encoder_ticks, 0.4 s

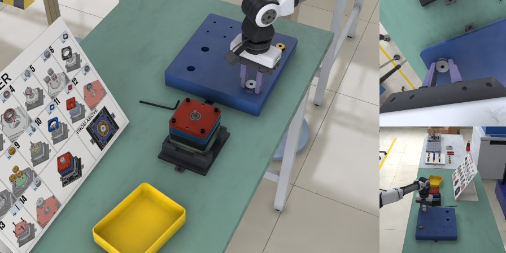R joints 52 103 -93 115 101 -82 149, 683 47 58, 0 0 -100, 100 5 0, 28. Torso joints 614. Camera 203 979 1024, 39 -55 -73, -81 -59 1
2635,3219,994,3354,3194,1114,3747,28,614

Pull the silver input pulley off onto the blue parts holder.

2637,3219,995,3356,3193,1115,3747,44,614
